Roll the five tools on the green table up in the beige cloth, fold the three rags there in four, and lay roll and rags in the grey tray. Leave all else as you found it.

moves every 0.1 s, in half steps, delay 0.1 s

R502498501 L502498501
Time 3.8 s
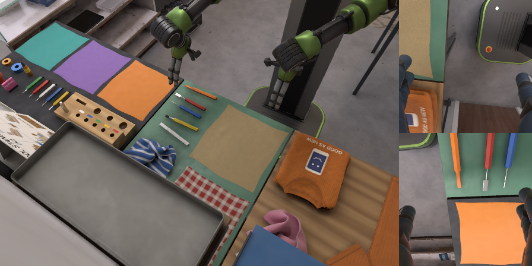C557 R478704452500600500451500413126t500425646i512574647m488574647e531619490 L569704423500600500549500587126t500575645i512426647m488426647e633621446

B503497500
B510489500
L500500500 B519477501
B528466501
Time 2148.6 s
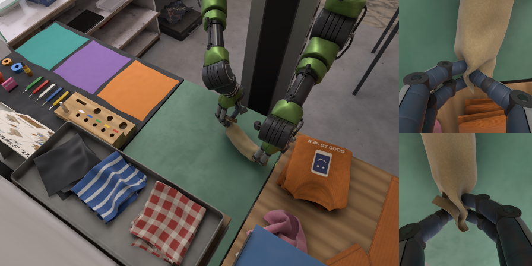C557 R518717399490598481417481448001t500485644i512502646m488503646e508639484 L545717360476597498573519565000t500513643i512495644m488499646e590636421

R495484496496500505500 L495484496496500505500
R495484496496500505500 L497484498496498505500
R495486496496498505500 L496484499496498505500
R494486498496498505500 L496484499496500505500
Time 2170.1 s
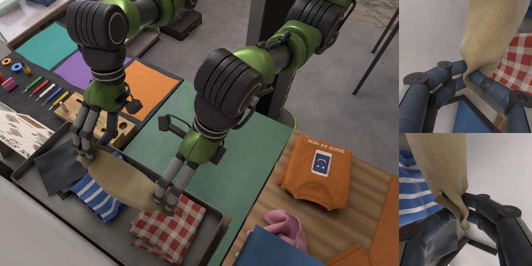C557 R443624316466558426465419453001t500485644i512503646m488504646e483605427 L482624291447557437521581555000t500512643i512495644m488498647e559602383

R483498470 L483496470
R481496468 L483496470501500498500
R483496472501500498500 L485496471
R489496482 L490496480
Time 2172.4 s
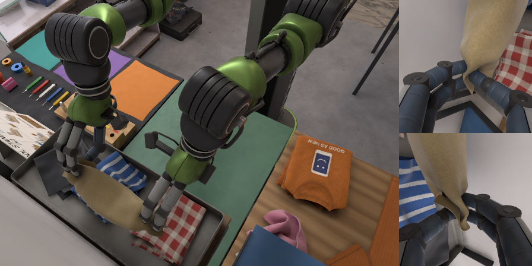C557 R438624309466558426464420453001t500485644i512503646m488504646e480596421 L478623284447558437522580556000t500512643i512495644m488498647e555593378

hold
hold
hold
hold
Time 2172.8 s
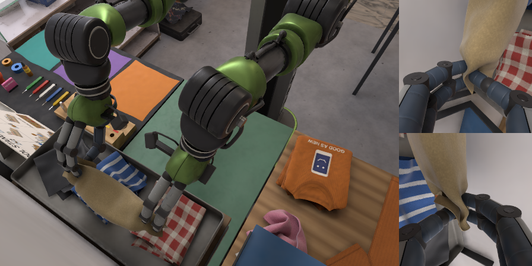C557 R438624309466558426464420453001t500485644i512503646m488504646e480596421 L478623284447558437522580556000t500512643i512495644m488498647e555593378

hold
hold
hold
hold
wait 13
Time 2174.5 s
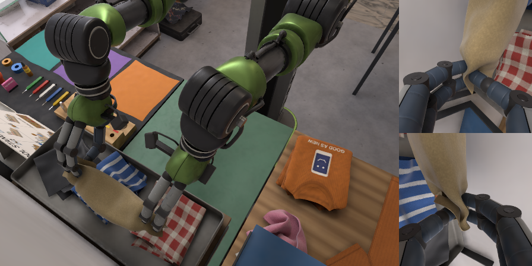C557 R438624309466558426464420453001t500485644i512503646m488504646e480596421 L478623284447558437522580556000t500512643i512495644m488498647e555593378

hold
hold
hold
hold
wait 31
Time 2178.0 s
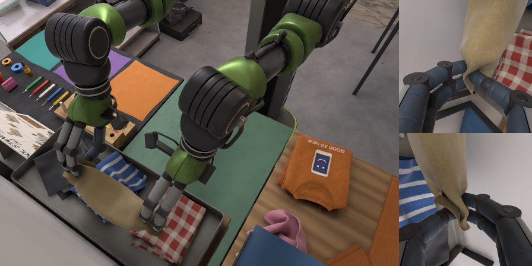C557 R438624309466558426464420453001t500485644i512503646m488504646e480596421 L478623284447558437522580556000t500512643i512495644m488498647e555593378

hold
hold
hold
hold
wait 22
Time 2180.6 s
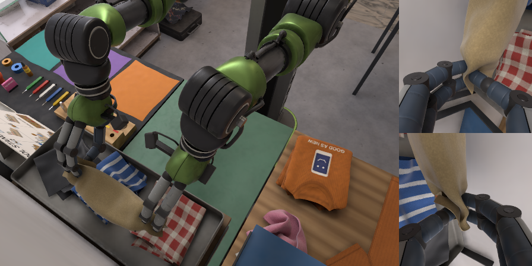C557 R438624309466558426464420453001t500485644i512503646m488504646e480596421 L478623284447558437522580556000t500512643i512495644m488498647e555593378

hold
hold
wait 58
R502496501 L500498503
R498498496 L498498496
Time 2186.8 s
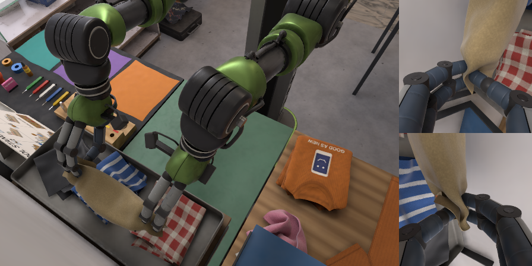C557 R438624309466558426464420453001t500485644i512503646m488504646e480596421 L478623284447558437522580556000t500512643i512495644m488498647e555593378

R494498488497500500500 L493498490499500502500
R491500486496500502500 L492498484
R490500483 L490500483496500502500
R490498483 L490498483
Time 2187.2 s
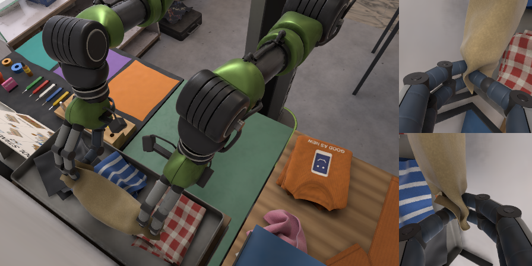C557 R437624307466558426464419454001t500485644i512503646m488504646e480594420 L477624282447557437521581555000t500512643i512495644m488498647e555591377

R490496483498500503500 L490500483496500502500
R489498484 L490498483
R491498486496500502500 L492498484
R494500491 L494496491499500502500
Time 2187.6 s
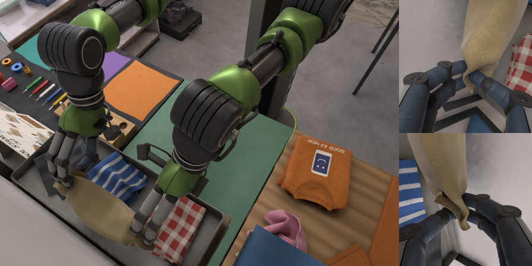C557 R435624303465556425465418455001t500485644i512503646m488504646e478589418 L475624278447555436520582554000t500512643i512495644m488498647e553584374

L500498497
hold
R502496504
hold
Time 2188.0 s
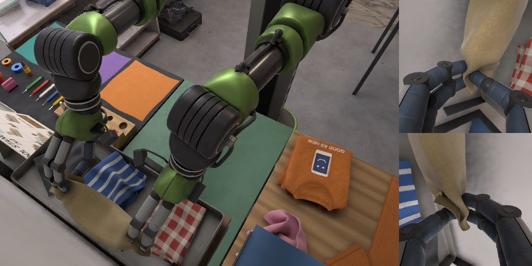C557 R434624301465555424465417456001t500485644i512503646m488504646e478588417 L474624276446555436520582553000t500512643i512495644m488498647e552582373

hold
hold
L504496505
hold
L505496506
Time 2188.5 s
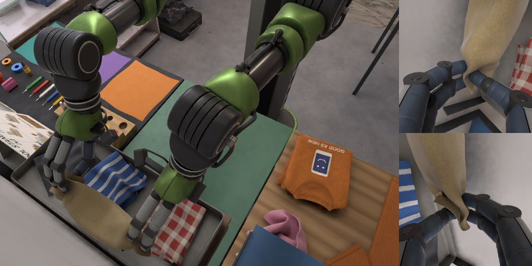C557 R434624301465555424465417456001t500485644i512503646m488504646e478588417 L474624276446555436520582553000t500512643i512495644m488498647e552583373

hold
hold
hold
hold
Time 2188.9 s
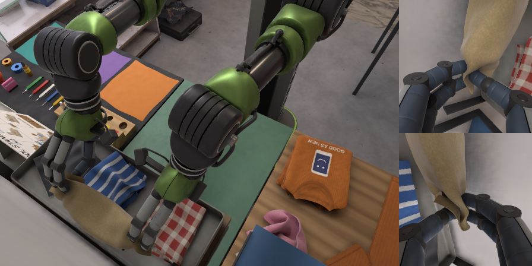C557 R434624301465555424465417456001t500485644i512503646m488504646e478588417 L474624277446555436520582553000t500512643i512495644m488498647e553583373

R502500504 L502498504
R502508504e496498495 L502508504e496498495
R502524504e496514495 L502524504e498514496
R502542504e496532495 L504542505e498532496
R502548504e496540495 L504548505e498540496
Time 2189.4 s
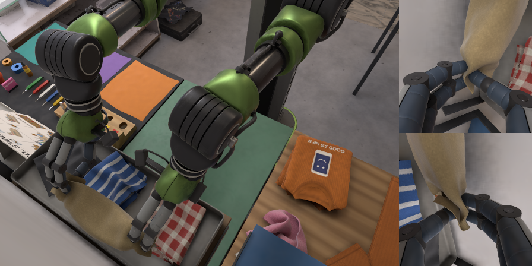C557 R434627301465555424465417455001t500485644i512503646m488504646e478591417 L474627277446555436520582553000t500512643i512495644m488498647e553586373

R502544504e496536495 L502542504e498536496
R502526504e496520495 L502526504e498520496
hold
hold
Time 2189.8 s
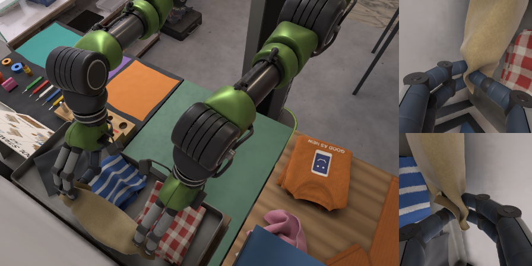C557 R434634301465556424465418455001t500485644i512503646m488504646e478598417 L474634276446555436520582553000t500512643i512495644m488498647e553593373

hold
hold
hold
hold
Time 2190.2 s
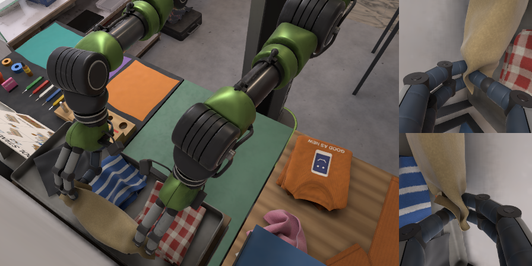C557 R434634301465555424465417456001t500485644i512503646m488504646e478598417 L474634277446555436520582553000t500512643i512495644m488498647e553593373

hold
hold
hold
hold
R500500500 L500500500
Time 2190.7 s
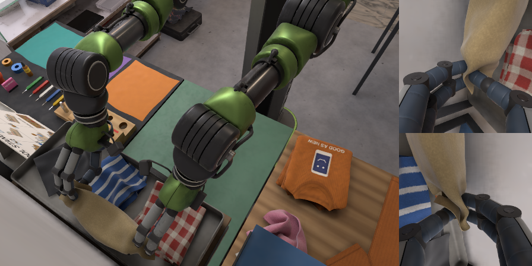C557 R434634301465555424465417455001t500485644i512503646m488504646e478598417 L474634277446555436520582553000t500512643i512495644m488498647e553593373

R496502495 L496502495497500500500
R493504492499500502500 L496504492
R493506492 L496506495
R496506495 L498504496
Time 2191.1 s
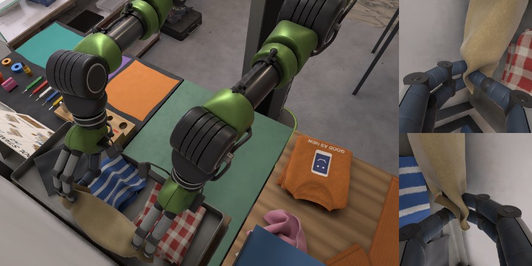C557 R433635300465555424466417456001t500485644i512503646m488504646e478595416 L473635275446554435520583552000t500512643i512495644m488498647e552589372

R498506499 L500504500499500502500
R500506503 L503504502
R502506504 L505506506
R504508505 L505508506
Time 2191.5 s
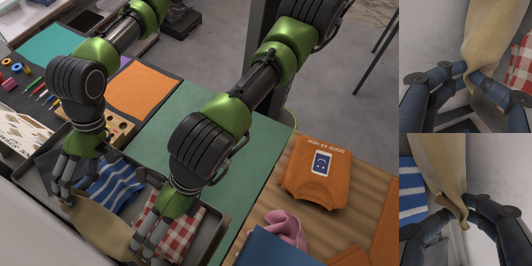C557 R433636299465555424466417456001t500485644i512503646m488504646e477593415 L472636274446553435519583552000t500512643i512495644m488498647e551586371

R504508505 L504510508
R502510507 L504510508
R502508507 L506508509
R504508508 L507506510
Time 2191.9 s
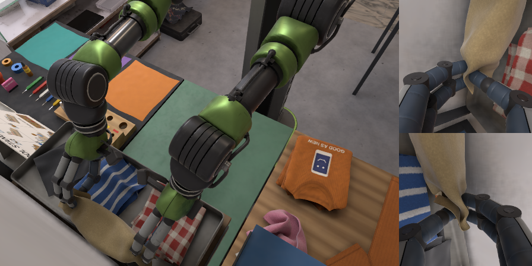C557 R433638299465555424466417456001t500485644i512503646m488504646e477593415 L472639274446553435519583552000t500512643i512495644m488498647e551586371

R506506509 L509506512
R507506510 L509508512
R506506512 L509506512
R508508513 L509506514
